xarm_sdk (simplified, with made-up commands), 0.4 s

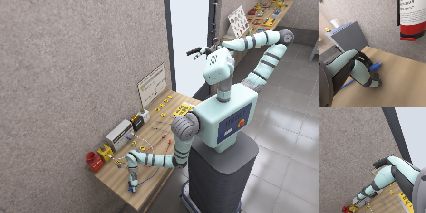R 308 -54 591, 23 95 -23, 95 -27 -16, 81, tips 13 -10 103, 18 89 104, 3 90 105. L 127 578 -2, 4 39 -92, 99 -10 0, 17, tips 14 -18 90, 14 -60 91, 6 -36 62. Base. Camera -518 622 1186, 66 -33 -67, -54 -83 -11
right.set_servo_cartesian([307.5, -54.0, 591.2, -144.4, -73.8, 39.7])
right.set_gripper_position(850)
right.move_thumb(12.6, -10.3, 103.3)
right.move_index(17.8, 89.0, 104.3)
right.move_middle(3.4, 89.6, 105.3)
left.set_servo_cartesian([127.3, 578.4, -1.9, 179.9, -23.3, 84.1])
left.set_gripper_position(180)
left.move_thumb(14.3, -18.5, 90.5)
left.move_index(14.0, -60.2, 91.2)
left.move_middle(5.5, -36.1, 62.1)
base.move(0.0, 0.0, 0.0)

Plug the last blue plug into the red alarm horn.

right.set_servo_cartesian([307.7, -53.3, 591.3, -144.6, -73.8, 39.9])
left.set_servo_cartesian([127.4, 578.4, -3.8, 180.0, -23.2, 84.1])
left.set_gripper_position(109)
left.move_thumb(14.2, -23.4, 90.4)
left.move_index(14.0, -55.1, 91.2)
left.move_middle(4.5, -37.1, 63.1)
base.move(0.2, 0.0, 0.0)
